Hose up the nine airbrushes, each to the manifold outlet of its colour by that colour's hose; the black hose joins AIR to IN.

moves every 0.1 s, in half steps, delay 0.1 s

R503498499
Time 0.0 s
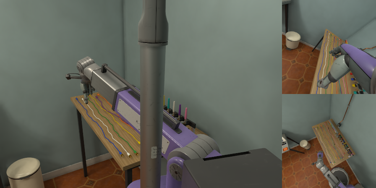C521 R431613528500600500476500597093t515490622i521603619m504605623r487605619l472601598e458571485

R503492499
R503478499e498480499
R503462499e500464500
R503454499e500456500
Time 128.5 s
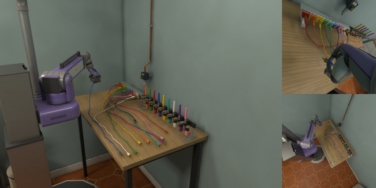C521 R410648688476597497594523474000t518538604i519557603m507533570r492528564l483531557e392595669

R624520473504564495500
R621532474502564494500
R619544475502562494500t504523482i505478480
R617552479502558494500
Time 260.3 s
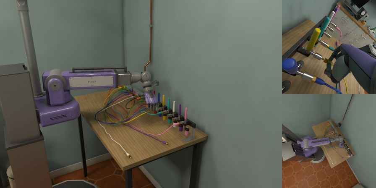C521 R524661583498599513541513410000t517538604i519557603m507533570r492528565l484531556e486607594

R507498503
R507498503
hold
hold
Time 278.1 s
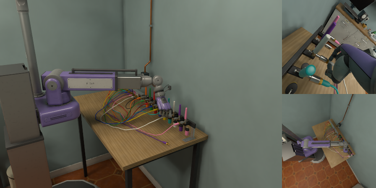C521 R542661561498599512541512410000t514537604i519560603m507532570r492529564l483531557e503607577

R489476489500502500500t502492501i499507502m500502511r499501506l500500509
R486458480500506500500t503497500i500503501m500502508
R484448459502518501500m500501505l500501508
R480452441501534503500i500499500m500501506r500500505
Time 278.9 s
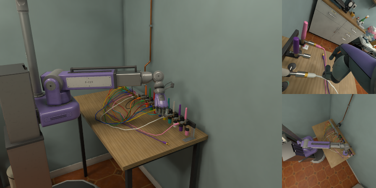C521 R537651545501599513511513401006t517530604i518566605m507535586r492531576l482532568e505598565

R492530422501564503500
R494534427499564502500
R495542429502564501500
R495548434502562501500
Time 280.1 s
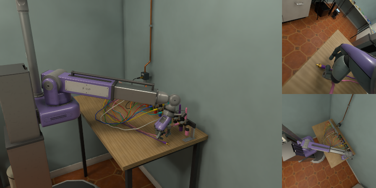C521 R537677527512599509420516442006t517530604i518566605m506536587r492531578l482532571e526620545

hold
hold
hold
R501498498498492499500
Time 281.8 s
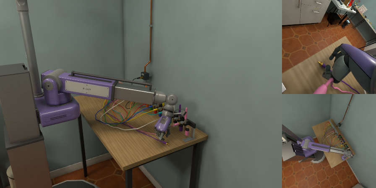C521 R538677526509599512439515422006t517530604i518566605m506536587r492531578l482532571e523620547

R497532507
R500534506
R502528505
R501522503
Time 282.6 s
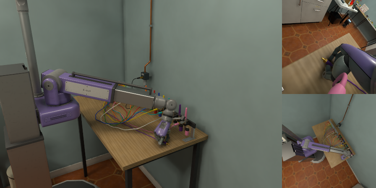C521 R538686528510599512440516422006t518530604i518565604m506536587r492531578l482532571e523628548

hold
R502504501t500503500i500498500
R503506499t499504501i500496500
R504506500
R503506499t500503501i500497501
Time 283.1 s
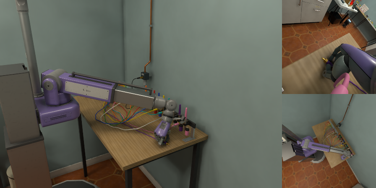C521 R539686528510599512440516422001t517533604i519562603m506536587r492531578l482532571e523628548

R503506499t500502500i500497501
R503506499500500500500t500499500i500497501
Rt501504497i501497499l501500500
Rt502516491i502488493m501499497r500499496l501500497
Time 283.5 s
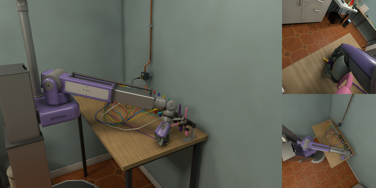C521 R539687527510599512439516422000t517534604i519558602m506536587r492531578l482532571e523629548

Rt504525484i505481486m501498496l502499496
Rt504526482i504479483m501498496r500499496
Ri504479483m500498496r500499496l502499496
Rm500498496r500499496l501499496
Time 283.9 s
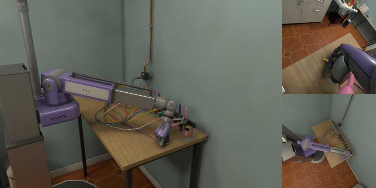C521 R539687527510599512439516422000t516537603i520556601m507534583r492530575l483531566e523629548

Rt505526481m500499496r500499496l501499496
Rm500499496r500499496l501500496
Rm500499496r500499496l501500497
R498492499m500499496r500499496l501500497
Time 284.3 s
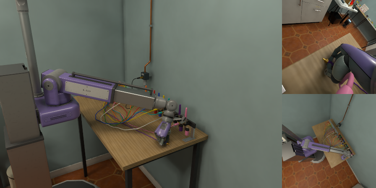C521 R539687527510599512439516422000t516537604i520556602m507532578r492529570l483530561e524629548

R497470497t505526480m500499496r500499496
R493438495500494500500
R490408494501482498500t506526479i506478481m500500497r500500496l500501499
R489394496499466497500
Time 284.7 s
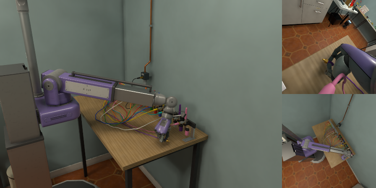C521 R539679527510599513442516420000t516538604i519557603m507531573r492528567l484530558e523624548

R490396503499452497500
R493404512499442497500m500501498r499501498
R495410518499438497500
R499424525496440499500
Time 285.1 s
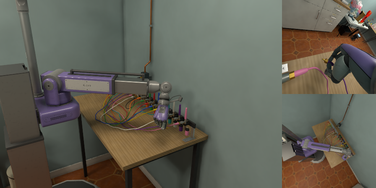C521 R537658528507599515473516405000t516538604i519556603m507532571r492529565l483531557e514606550

R500436532496444499500
R503462542496450499500
R505496547498452499500
R515530551498452499500
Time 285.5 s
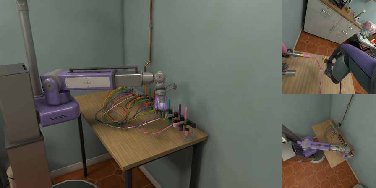C521 R537648535501599514510514402000t516538604i519556603m507533570r492529565l483531557e505596555

R523556552496452499500
R528558545498462499500
R529546535500476500500
R523528518501490498500
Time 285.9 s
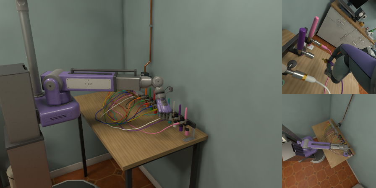C521 R542658545497599512539512409000t516538604i519556603m507533570r492529565l483531557e503603562

R512512507
hold
hold
hold
hold
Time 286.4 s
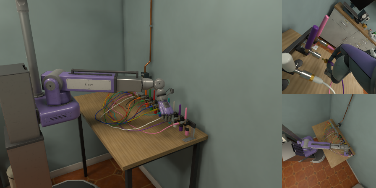C521 R544661546498599512541512410000t516537604i519556603m507533570r492529565l483531557e505607564

hold
R502500501
R506500502
R507500503
R507498503
R507498505
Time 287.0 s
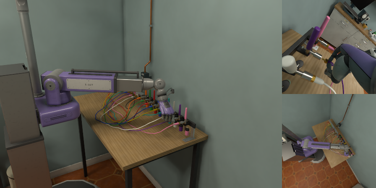C521 R545661547498599512541512410000t516537604i519556603m507533570r492529565l483531557e506607564

R507498505
R507500505
R507498503
hold
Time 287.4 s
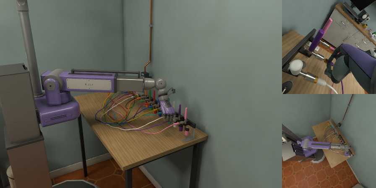C521 R547661548498599512541512410000t516537604i519556603m507533570r492529565l483531557e508607565

hold
R501500503
hold
hold
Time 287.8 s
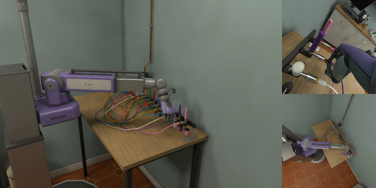C521 R547661548498599512541512410000t516538604i519556603m507533570r492529565l483531557e508607565

hold
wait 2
R507500505
R513500509
R518500515
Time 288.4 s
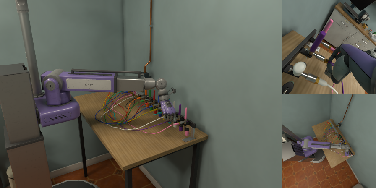C521 R548661548498599513541512410000t516538604i519557603m507533570r492529565l483531557e509607565

R520500516
R521500519
R521502519
R515502517
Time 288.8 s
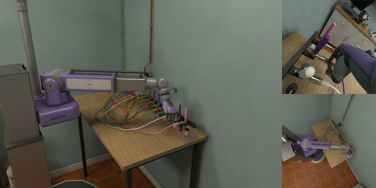C521 R550660549498599513541512409000t514539604i519557603m507533570r492529565l483531557e511607567

hold
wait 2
R507502509
R502502505
R497502501
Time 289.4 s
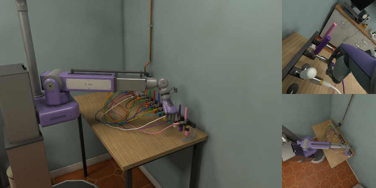C521 R550660550498599513540512409000t513539604i519557603m507533570r492529565l483531557e511607567

R494500500
R496500500
hold
R497500501
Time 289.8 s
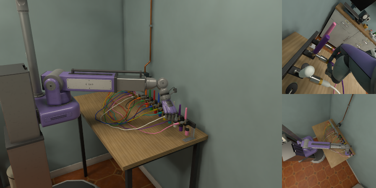C521 R549660549498599513541512410000t515538604i519557603m507533570r492529565l483531557e510607566

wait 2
Rt503514491i503487491r500500499l501500500
R497500501t499500500i500501500r500500499l499500500
R499500502t500499500r499500500l500500501
Rr499500500l500500501
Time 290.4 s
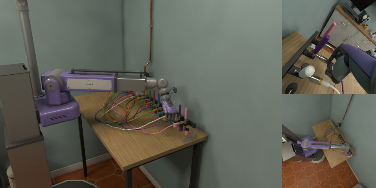C521 R549660549498599513541512410000t514538605i519558603m507533570r492529564l482531557e510607566

Rt501499499i500499500r500500501l501500500
R496500499t501499499i500501500r501500500
R494500498t500495500i499504501m500500501l501500501
R491496495t501490501i498509502m500502505r500501504l500500506
R489474489t502488501i498513502m500502510r499501506l500500505
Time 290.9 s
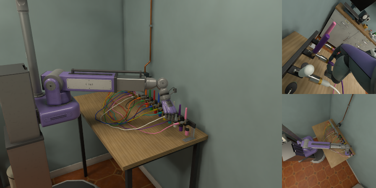C521 R549660549498599512541512410000t515534604i518562604m507533571r492529565l483531557e510607566

R484448485t501490501i498512501m500500509l500501509
R472420478t501491501i499510500m499502509r499500503l500501505
R458402471t500494501m499502507r500501503
R441400469m499502505r500501503l500501502
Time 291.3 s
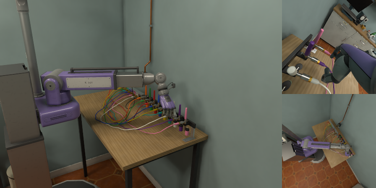C521 R545649546498599512541512410020t516520606i516576606m506535582r491530573l482531565e507599564

R432410470m500501503r500501503l500501502
R441428475r500501503l500501502
R460446482l500501502
R480472490r500500502l500500504
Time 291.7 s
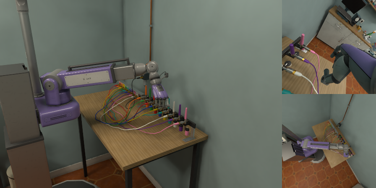C521 R533632540498599513541512410024t516518606i516578605m506536586r492531576l482532567e495584559

hold
R500498500l500500501
Rl501500501
hold
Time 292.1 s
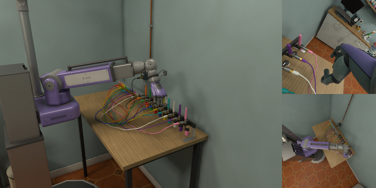C521 R532630539498599512541512410024t516518606i516578605m506536586r492531578l482532570e493581558

hold
hold
hold
hold
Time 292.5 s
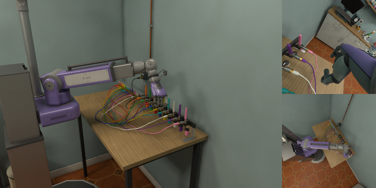C521 R532630539498599512541512410024t516518606i516578605m506536586r492531578l482532571e493581558

hold
hold
hold
hold
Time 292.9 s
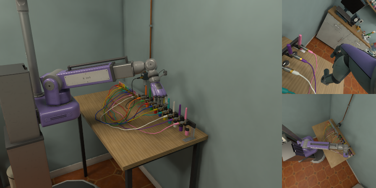C521 R532630539498599512541512410024t516518606i516578605m506536586r492531578l482532571e493581558

done
